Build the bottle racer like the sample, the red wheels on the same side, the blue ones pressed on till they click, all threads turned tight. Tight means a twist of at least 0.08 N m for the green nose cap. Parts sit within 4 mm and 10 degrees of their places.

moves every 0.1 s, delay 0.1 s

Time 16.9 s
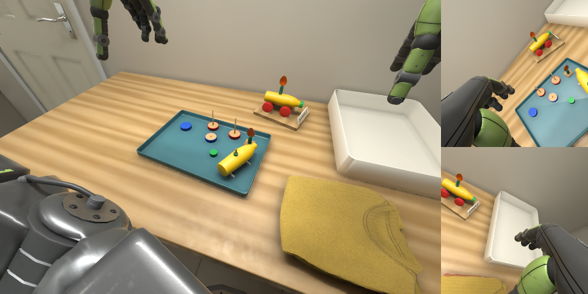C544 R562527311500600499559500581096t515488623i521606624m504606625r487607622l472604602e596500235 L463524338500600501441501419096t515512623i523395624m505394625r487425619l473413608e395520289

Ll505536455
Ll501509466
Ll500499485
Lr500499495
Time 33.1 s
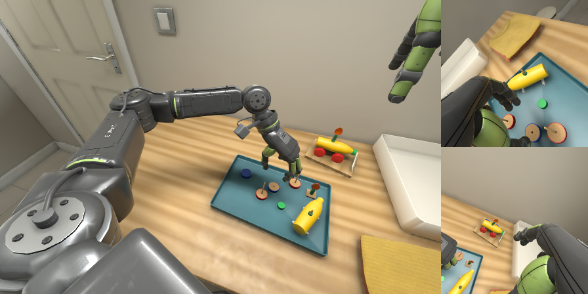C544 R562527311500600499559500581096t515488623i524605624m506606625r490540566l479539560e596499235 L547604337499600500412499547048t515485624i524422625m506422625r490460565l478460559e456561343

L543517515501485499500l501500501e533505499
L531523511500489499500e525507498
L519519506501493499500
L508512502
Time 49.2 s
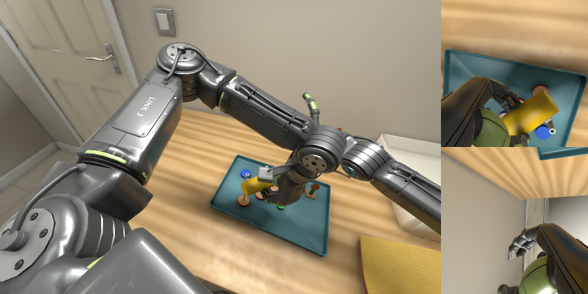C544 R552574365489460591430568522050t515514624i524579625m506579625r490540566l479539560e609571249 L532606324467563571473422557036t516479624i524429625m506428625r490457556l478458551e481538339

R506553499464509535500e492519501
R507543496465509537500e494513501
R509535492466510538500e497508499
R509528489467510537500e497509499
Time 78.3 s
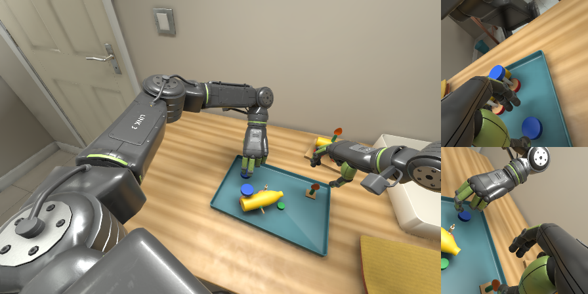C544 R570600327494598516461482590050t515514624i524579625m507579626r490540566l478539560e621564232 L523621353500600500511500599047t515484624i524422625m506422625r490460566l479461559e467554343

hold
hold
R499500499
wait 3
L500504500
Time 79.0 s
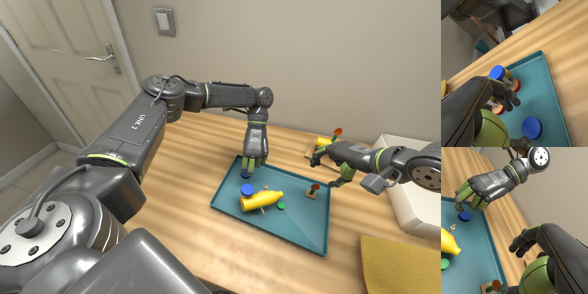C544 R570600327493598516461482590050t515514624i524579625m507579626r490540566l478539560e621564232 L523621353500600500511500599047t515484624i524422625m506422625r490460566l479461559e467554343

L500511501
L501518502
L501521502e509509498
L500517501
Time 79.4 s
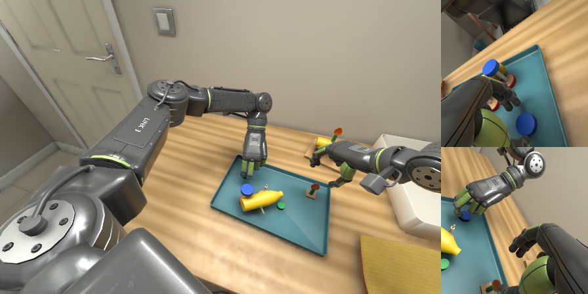C544 R570600327493598516461482590050t515514624i524579625m507579626r490540566l478539560e621564232 L524627354500600500511500599047t515484624i524422625m506422625r490460566l479461559e469557343

L499510499
L500504499
hold
hold
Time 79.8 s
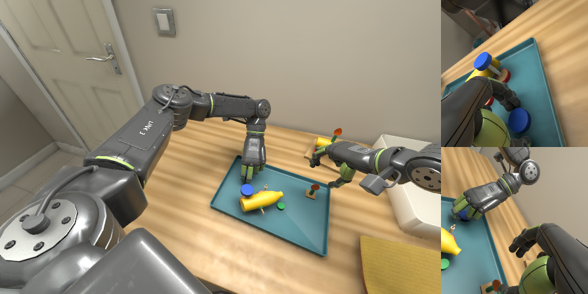C544 R570600327493598516461482590050t515514624i524579625m507579626r490540566l478539560e621564232 L524632354500600500511500599047t515484624i524422625m506422625r490460566l479461559e471560343

hold
L499501498t500495500i500505500m500505500
L499502498
L499501498i500505500m500505500
Lt500496500i500505500m500505500
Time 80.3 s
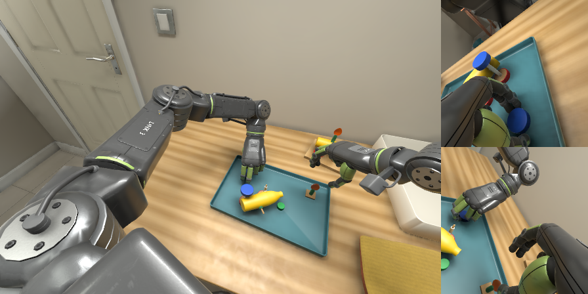C544 R570600327493598516461482590050t515514624i524579625m507579626r490540566l478539560e621564232 L523633354500600500511500599039t515480624i524427625m506426625r490460566l479461559e471560343

Li500505500m500505500
Lt500496500i500505500m500505500
L500495499t500499500i500501500m500501500
L500489499500500500500t501484496i499507498m500507497r500500499l500500499
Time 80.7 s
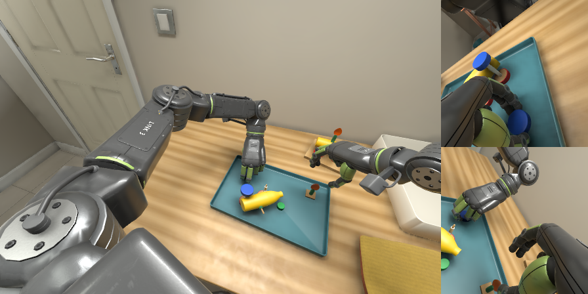C544 R570600327493598516461482590050t515514624i524579625m507579626r490540566l478539560e621564232 L523632354500600500511500599034t515479625i524431626m506430626r490460566l479461559e470560343

L501478497t503468489i498514495m500514494r500500497l500500497
L502469494t504459483i497520493m499519492l501500497
Re500499501 L505460489t504461484r500500497e496479501
L509457482t504461484i497521493m499520492r500500497l501499498e499477500
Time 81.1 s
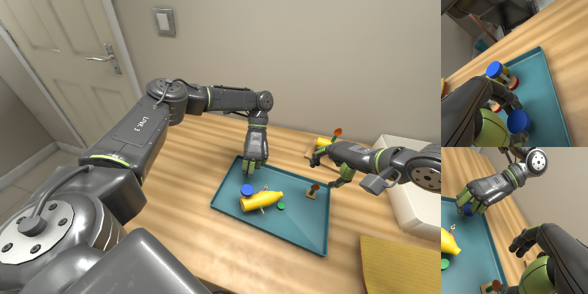C544 R570600327493598516461482590050t515514624i524579625m507579626r490540566l478539560e621564232 L524622352500600500511500599030t515476624i524432625m505431625r490460563l479461557e469556343

L513460474l500500498e500481499
R500498499 L517468468r500500497l500500498e503485498
L518485465l500500498e507491498
L517500467r500499497l500499498
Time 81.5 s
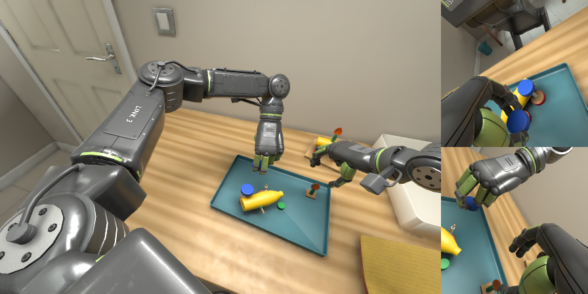C544 R570600327493598516461482590050t515514624i524579625m507579626r490540566l478539560e621563232 L531606341501600501511499599029t515476624i523432625m504432625r490460560l479460554e468547343

L513509475
L508510484
L503506492r499499499l500499498
hold
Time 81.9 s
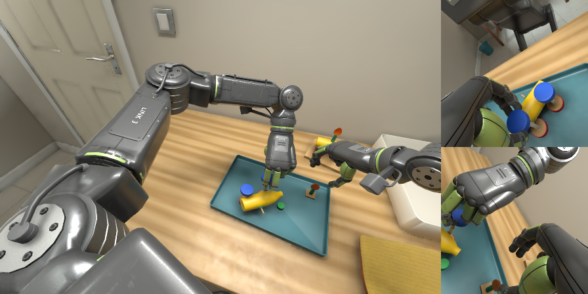C544 R570600328493598516461482590050t515514624i524579625m507579626r490540566l478539560e621563232 L536610332500600500511500599029t515476624i523432625m504432625r490459557l479459552e472548343

hold
Lr500499499
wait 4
L499499500
hold
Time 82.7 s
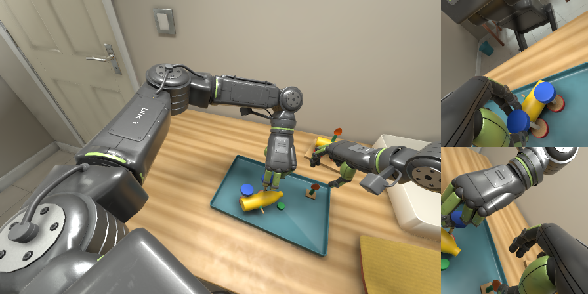C544 R570600327493598516461482590050t515514624i524579625m507579626r490540566l478539560e621563232 L536611332500600500511500599029t515476624i523432625m504432625r490458556l478458551e472548343

Lt503461483r500499500
hold
L500500498
L499502497
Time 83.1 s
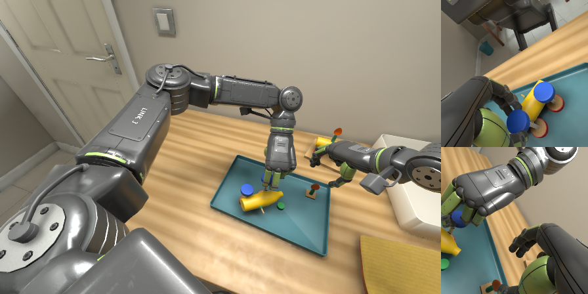C544 R570600327493598516461482590050t515514624i524579625m507579626r490540566l478539560e621563232 L536611332500600500511500599029t514476624i523432625m504431625r490457556l478458551e472548343

L499504496
L499506496
L499507497
L499507498
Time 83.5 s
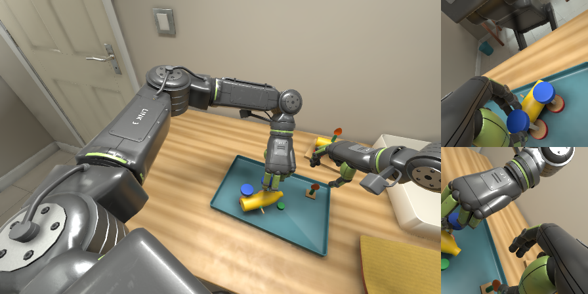C544 R570600327493598516461482590050t515514624i524579625m506579626r490540566l478539560e621563232 L536613331500600500511500599029t514476624i523432625m504431625r490457556l478458551e472549343

L499505498
L500504499
L500502499
hold
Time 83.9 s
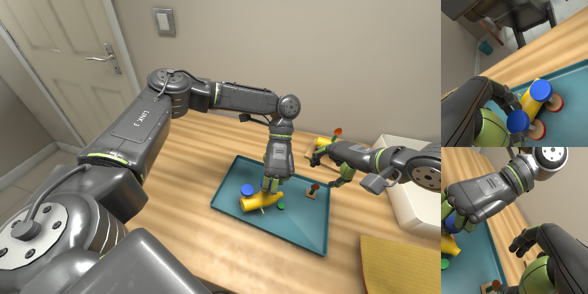C544 R570600327493598516461482590050t515514624i524579625m507579626r490540566l478539560e621563232 L536616331500600500511500599029t514476624i523432625m504431625r490457556l478458551e472551343

hold
hold
L499501499
L499504499
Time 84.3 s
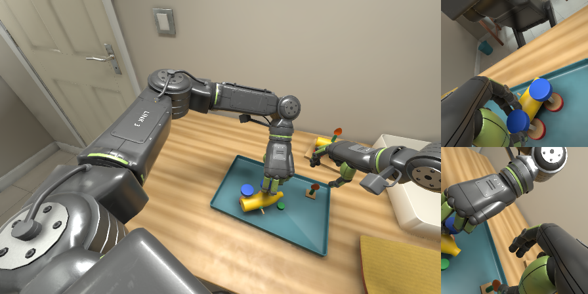C544 R570600327493598516461482590050t515514624i524579625m507579626r490540566l478539560e621563232 L536616331500600500511500599029t514476624i523432625m504431625r490457556l478458551e472551343

L499507499
L499510500501500500500e504503500
Re500503500 L499513500e503503500
L499515500t505461483
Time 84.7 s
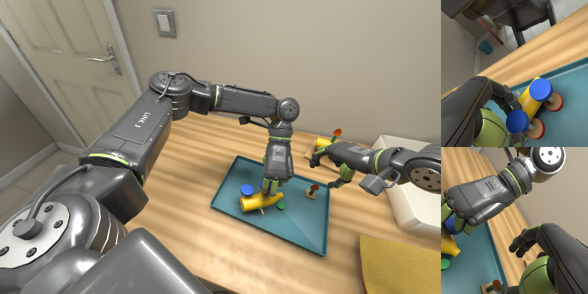C544 R570601328493598517461482590050t515514624i524579625m507579626r490540566l478539560e622564233 L536618331501600500511499599029t514476624i523432625m504431625r490457556l478458551e472553343

L499515500
hold
hold
hold
L499505500
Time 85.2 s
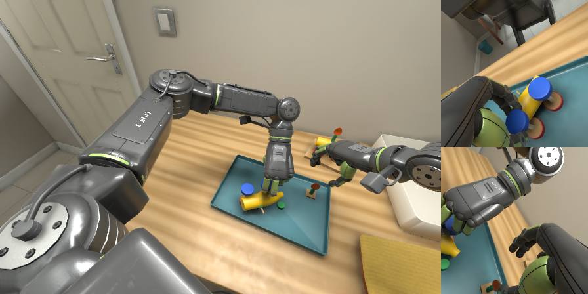C544 R570600328493598516461482590050t515514624i524579625m507579626r490540566l478539560e622564233 L536617331501600500511499599029t515476624i523433624m504432624r490457556l478458551e473551344

L499499500
L499496500
L499493500
hold
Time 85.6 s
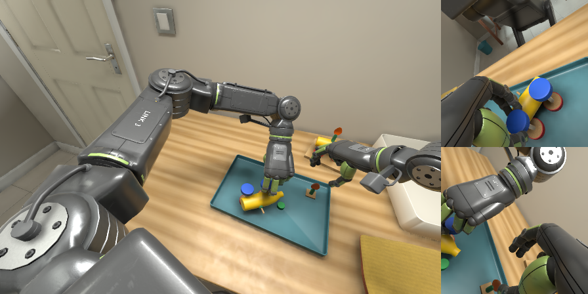C544 R570600328493598516461482590050t515514624i524579625m507579626r490540566l478539560e621564232 L536616331500600500511500599029t515476624i523432625m504432625r490457556l478458551e472551343

L499496498
hold
hold
hold
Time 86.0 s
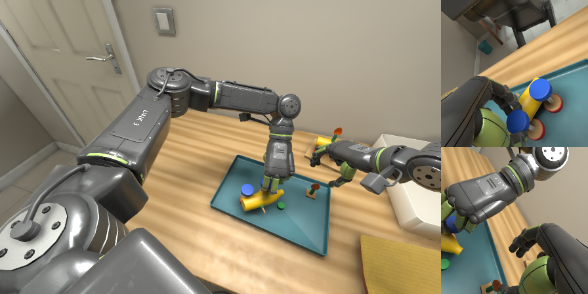C544 R570600327493598516461482590050t515514624i524579625m507579626r490540566l478539560e621563232 L536615331500600501511499599029t515476624i523432625m504432625r490457556l478458551e472550343

L500500499t503473491i499514496m501513495
L499501499t501493499i500503499m500503499
L499502499t500501500i500498500m500499500
Lt500502500i499497500m499497500
L500501499
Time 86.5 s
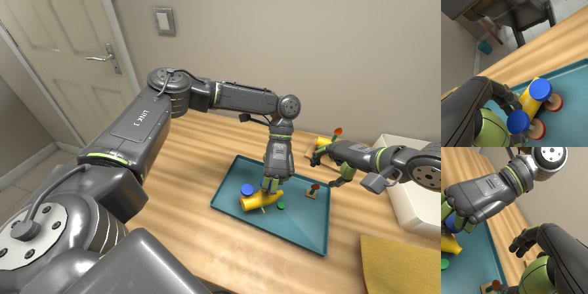C544 R570600327493598516461482590050t515514624i524579625m507579626r490540566l478539560e621563232 L535616331500600501511499599033t515478624i524430625m504430625r490457556l478458551e472551343

hold
hold
Lt500497500i501500500m503500500r500503510l501503509
R500498498500499499500 Lt501494500i500502500m502502500r500502506l501502506
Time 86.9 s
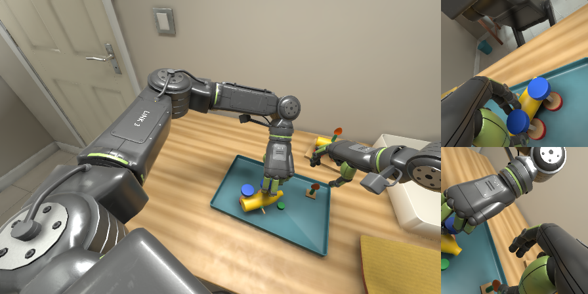C544 R570600327493598516461482590050t515514624i524579625m507579626r490540566l478539560e621563232 L536616331500600501511499599035t515479624i523429625m504428625r490457557l478459551e472551343

R500494493501496496500 L499497499t501497500i501500500m502500500l500501504
R501488485501493493500 L499495499t500503500i500496500m500497500r500500502l500500502
R502480475501487486500 L499491499t500507500i500494500m500494500r500501503
R502475468501481480500 L497485499i500495500m500495500r500501503e499492500
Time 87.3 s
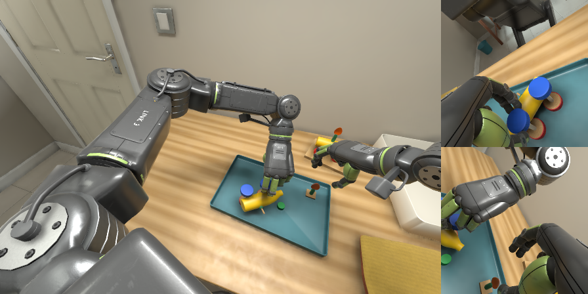C544 R571596323500599517452485586050t515514624i524579625m507579626r490540566l478539560e623559229 L535615331500600501511499599038t515479624i524427625m506426625r490459564l479461558e471550343

R499476467502477478500 L490473499i500497500l500500501e489484500
R496482470501476477500 L480464501e480483501
R493489476501475477500 L466466504e465484500
R490494482501474478500 L456475505e457489499
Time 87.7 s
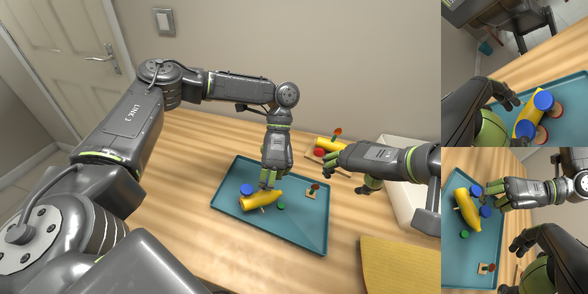C544 R572588311526593525424504564050t515514624i524579625m507579626r490540566l478539560e624551226 L529603331501600501512499599047t515484624i524423625m506422625r490460566l478461559e461543343

R487500485500474479500 L452496505e456500498
R487502488500473479500 L455513505e460508497
R487505489499473480500 L467521503e471511497
R487506490499472481500 L481518501e485507498
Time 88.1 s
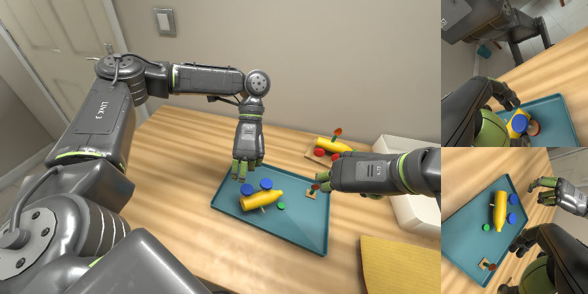C544 R568587306540583538410527534050t515514624i524579625m507579626r490540566l478539560e624547228 L512602333501600501511499599047t515484624i524422625m506422625r490460566l478461559e448544342

R488507491499472482500 L492509500e493504499
R488507491499471482500 L498502499
R488507491499471483500
R487508492499470484500
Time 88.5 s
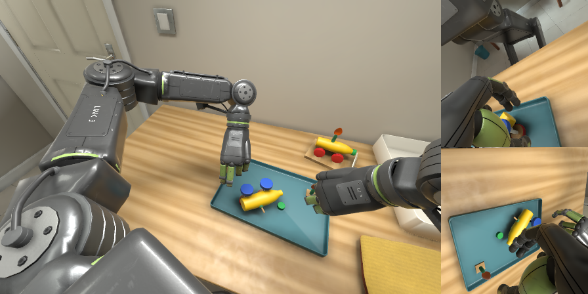C544 R563590303541572556415552496050t515514624i524579625m507579626r490540566l478539560e621544233 L507607334501600501511499599047t515484624i524422625m506422625r490460566l478461559e443546341

R487508493498470485500
R487509494498470485500
R487510495498469486500e492497513
R487512497497469487500e491497514
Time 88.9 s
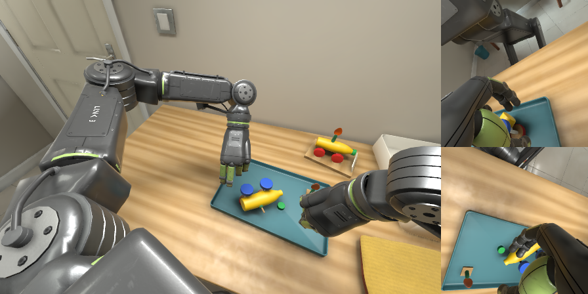C544 R557594300528565571440569460050t515514624i524579625m507579626r490540566l478539560e618544239 L507607334500600501511499599047t515484624i524422625m506422625r490460566l478461559e443546341

R485515500496469488500e491500516
R483519505496468489500e488505520
R480524510496468490500e483509525
R478529515496470491500e481512527
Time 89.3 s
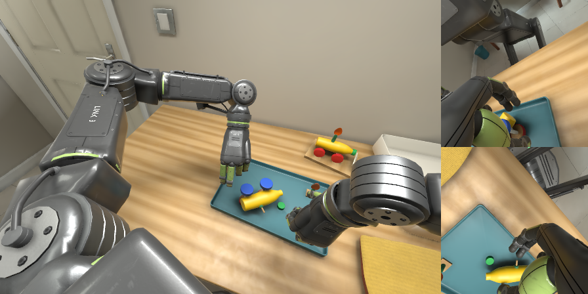C544 R549601301505565576479575437050t515514624i524579625m507579626r490540566l478539560e614544246 L507607334500600501511499599047t515484624i524422625m506422625r490460566l478461559e443546341

R477533519496472492500e478514528
R477533520497475494500
R482525516498481496500
R489516510499488497500
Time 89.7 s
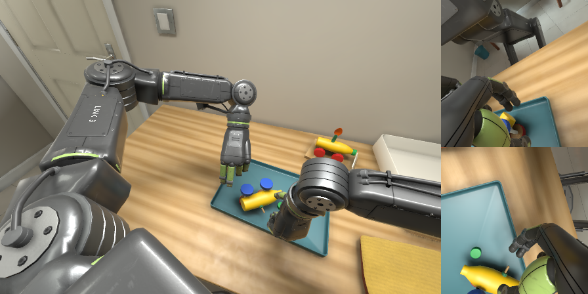C544 R538615309481570569516571431050t515514624i524579625m507579626r490540566l478539560e604550258 L507608334500600501511499599047t515484624i524422625m506422625r490460566l478461559e443546341

R495507504499494498500
hold
hold
hold
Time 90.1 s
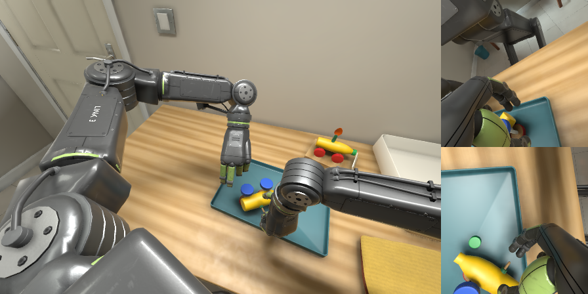C544 R535620312476572565526569433050t515514624i524579625m507579626r490540566l478539560e600552261 L507607333500600501511499599047t515484624i524422625m506422625r490460566l478461559e443546341

hold
hold
R501499499
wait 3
R498503505499501500500t500498500i500502500m500502500
R495507511497501500500
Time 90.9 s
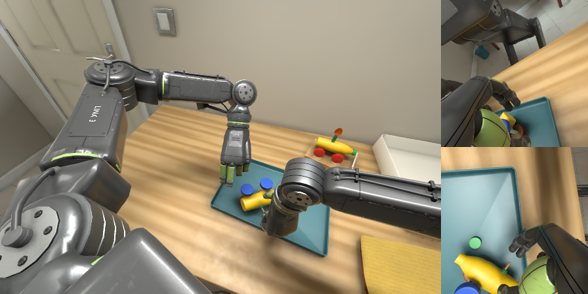C544 R535620313476573565526569432051t515514624i524580625m507580626r490540566l478539560e599552262 L507607334500600501511499599047t515484624i524422625m506422625r490460566l478461559e443546341

R493511517496501500500
R492513520496502500500
R494510516
R497505509e492509505
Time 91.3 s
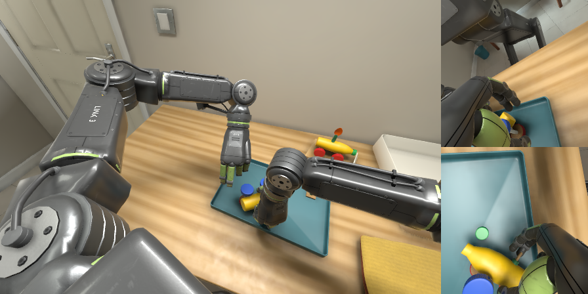C544 R531626320478576561524565428054t515513624i524581625m507581626r490540566l478539560e592556266 L507608333500600501511499599047t515484624i524422625m506422625r490460566l478461559e444546341

R499501503e495508503
hold
hold
R500499499500500500500
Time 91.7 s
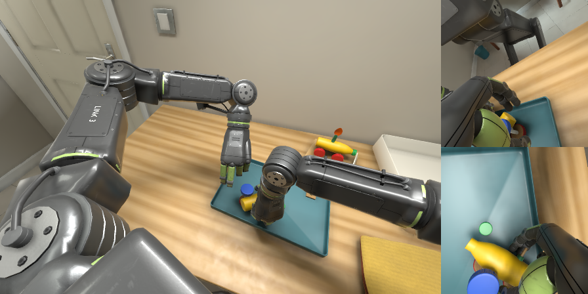C544 R531626321478576561524565428054t515513624i524581625m507581626r490540566l478539560e591558267 L507608333500600501511499599047t515484624i524422625m506422625r490460566l478461559e444546341

Rt500505500i500495500m500495500 Lt500494500i500504500m500505500
R500499500500499500500
R499500501t500505500i500495500m500495500e499507500 Li500504500m500505500
Rt500504500i500495500m500495500e499508500 Lt500498500i500501500m500501500
Rt500504500i500495500m500494500 Lt501489498i499505499m500505498r500499498l501500499
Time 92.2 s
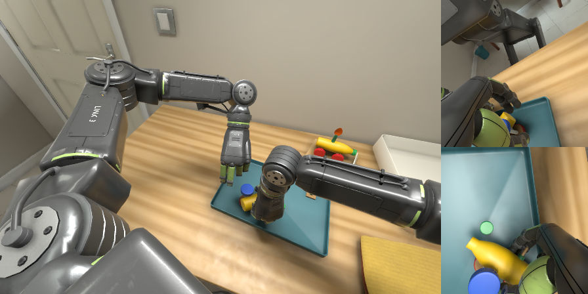C544 R531627322477576561525565428043t515518624i524576625m506575626r490540566l478539560e591560267 L507608333500600501511499599036t515478624i524427625m506428625r490460566l478461559e444546341

Rt500504500i500495500m500494500 Lt500496500i500502500m500502500r500499500l501500500
R500498499t500499500i500498500m500499500 Lt501488497i500507499m500507498r500500498l500499498
R500493499t501510498i499496499m500496498r500500499l501500499 Lt499506501i501499501m500498501r500500501l500500501
R501487498t502522495i499491498m499491496r500500497l501500497e500500500 Li500498501
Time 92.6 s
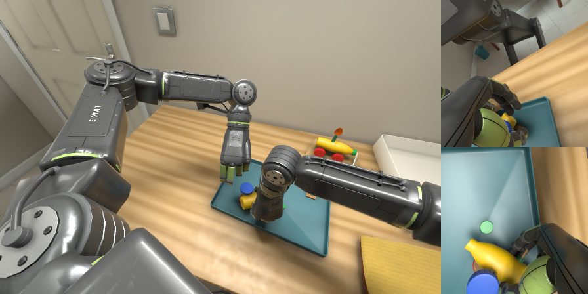C544 R531626322477576561525565428038t515519625i524572625m507571626r490540566l478539560e591560267 L507607333500600501511499599025t516471623i523431625m506431624r490459565l479461558e444546341

R505479493501503500500t502530491i499487497m499487495e508497495
R512474486502508501500t502528492r500500497l501500497
R522473475503514503500t502528492i499485497m500486496r500500497
R530475466504520504500l501501498 L502498498500499500500
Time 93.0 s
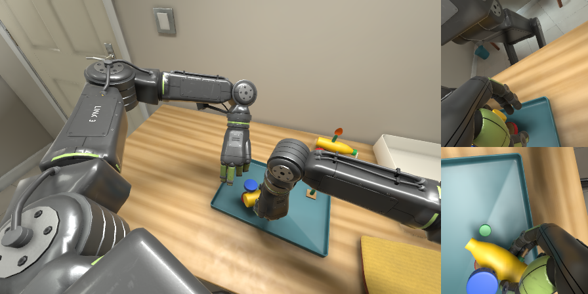C544 R533618319480575563521566428035t515522624i524572625m506571625r490540563l479539556e595558265 L507607333500600501511499599034t515478624i523429626m506429625r490459566l479461560e444546341

R536478461505524505500r500500497l500500498 L509499495501495500500
R539479460505527507500 L518501493502489500500
R539479461505529508500i498486496m499486495r500501497l500500498 L533504488503480500500
R539479462505530509500e533494447 L545507485503472500500e519498503
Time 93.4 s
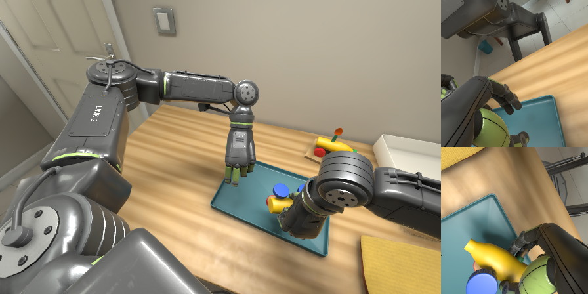C544 R549608305498570572490571431035t515521624i524571626m507570625r490540559l479539554e612555249 L511608332500600502503498600034t515478624i523429626m506428625r490459566l479461560e445546341

R539480465505531511500e529495444 L552512483502469500500e524498503
R538481468505532512500t503529491r499501499l500501499e524498442 L553516482501468499500e527504503
R535482472504532513500e519498443 L551520483499468498500e525506502
R533482476503532514500e512501447 L545522485498471497500
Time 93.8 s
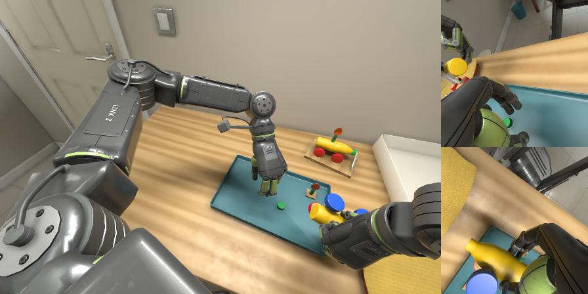C544 R567600290521566572450571450035t515521624i524571625m506570625r490541557l479540552e625553225 L532613326498600504460496592034t515478624i523429626m506428625r490459566l479461560e455547343

R531483482503531515500r500501499l500501499e508503450 L533518490499479497500
R529485486503531516500e504501454 L521512493499486498500
R526487491503530517500e501500460 L510506497
R524488496503530518500 L502501499500498499500
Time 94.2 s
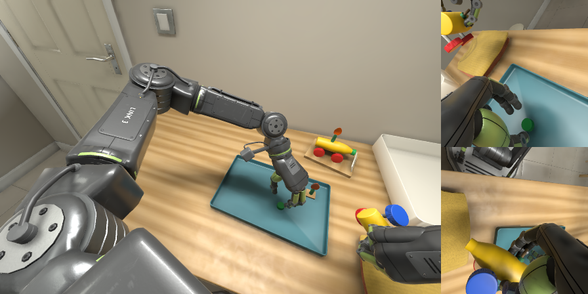C544 R582593282538570560419557485034t515521624i524571625m506570625r490542556l478541551e629553203 L547621322500600501432499574034t515478624i523429626m506428625r490459566l479461560e463549344

R522489501502529519500
R519490505502528520500
R517492509501528521500
R515494513501527522500
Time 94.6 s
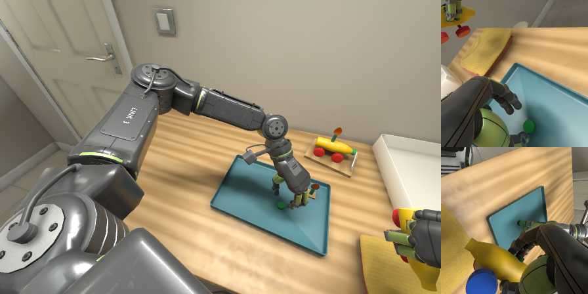C544 R592589282539580545408531526034t515521624i524571625m506570625r490542556l478541551e629554192 L548621322500600501431500572034t515478624i523429626m506428625r490459566l479461560e463549344

R513495518501526522500
R511497522500526523500
R508499526500525524500
R506500529500523525500e501503515
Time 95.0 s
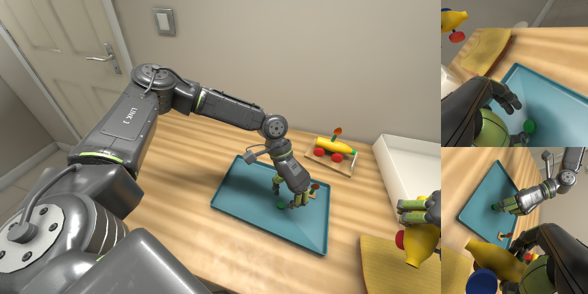C544 R598588289525592530421501562034t515521624i524571625m506570625r490542556l478541551e629556192 L548621322500600501431500572034t515478624i523429626m506428625r490459566l479461560e463549344

R504502532500522525500
R502502533500520523500
R500503526499515518500 L499500499
R499501516500510512500
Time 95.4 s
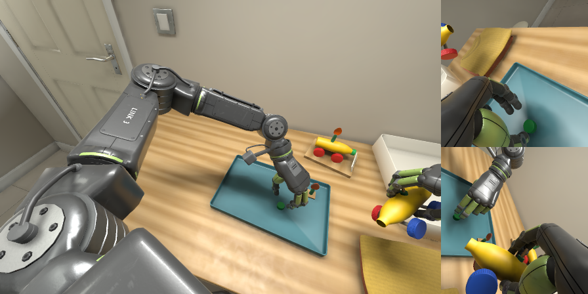C544 R599590304495597524453477585034t515521624i524571625m506570625r490542556l478541551e629560201 L548621322500600501431500572034t515478624i523429626m506428625r490459566l479461560e463549344

R499500507500505505500
hold
hold
R499499499501500500500
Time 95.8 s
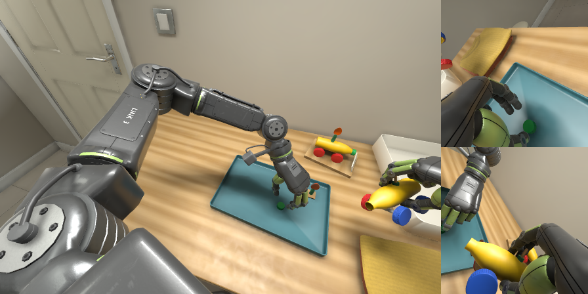C544 R598590307490597524461474588034t515521624i524571625m506570625r490542556l478541551e629560202 L548621322500600501431500573034t515478624i523429626m506428625r490459566l479461560e463549344

hold
hold
hold
hold
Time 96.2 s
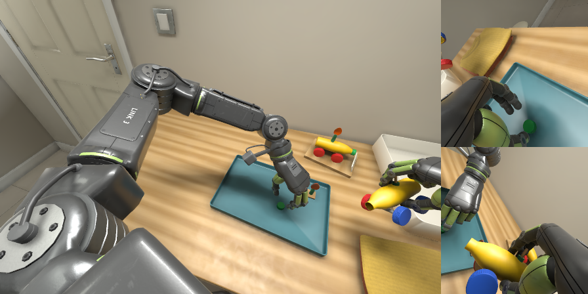C544 R598590307490596525461473588034t515521624i524571625m506570625r490542556l478541551e629560201 L548621322500600501431500572034t515478624i523429626m506428625r490459566l479461560e463549344

R498499500
R497499500
hold
hold
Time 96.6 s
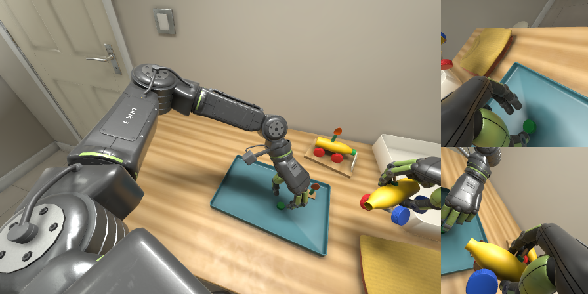C544 R598590307490596525461473588034t515521624i524571625m506570625r490542556l478541551e629560202 L548621322500600501431500572034t515478624i523429626m506428625r490459566l479461560e463549344

hold
L499504500
L499510501
L499517501499500500500
